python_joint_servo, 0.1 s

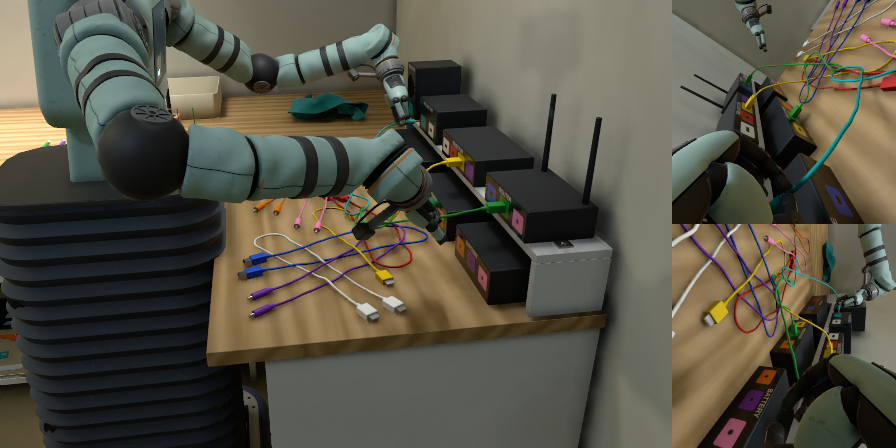R joints 23 78 -31 102 115 -38 -81, 503 -346 121, 61 -6 -79, 9 100 0, 7, tips 15 25 91, 15 54 92, 5 36 62. L joints 47 32 -10 70 106 -102 -40, 579 206 122, 17 -9 -98, -9 99 -10, 0, tips 13 -31 90, 16 -44 92, 6 -37 53. Torso joints 262. Base. Camera 233 -1137 531, 13 90 -43, 99 -15 -2
right.servo_j([0.410, 1.362, -0.547, 1.780, 2.015, -0.665, -1.422])
right.gripper.move(0.007)
right.move_thumb(0.015, 0.025, 0.091)
right.move_index(0.015, 0.054, 0.092)
right.move_middle(0.005, 0.036, 0.062)
left.servo_j([0.817, 0.553, -0.172, 1.229, 1.847, -1.776, -0.698])
left.gripper.move(0.000)
left.move_thumb(0.013, -0.031, 0.090)
left.move_index(0.016, -0.044, 0.092)
left.move_middle(0.006, -0.037, 0.053)
torso.move(0.262)
base.move(0.000, 0.000, 0.000)

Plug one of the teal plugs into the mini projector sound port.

right.servo_j([0.412, 1.361, -0.549, 1.778, 2.013, -0.666, -1.420])
right.move_thumb(0.015, 0.025, 0.090)
right.move_index(0.014, 0.054, 0.092)
right.move_middle(0.005, 0.037, 0.062)
left.servo_j([0.825, 0.553, -0.175, 1.213, 1.850, -1.779, -0.688])
left.move_thumb(0.015, -0.039, 0.087)
left.move_index(0.017, -0.036, 0.088)
left.move_middle(0.005, -0.037, 0.053)
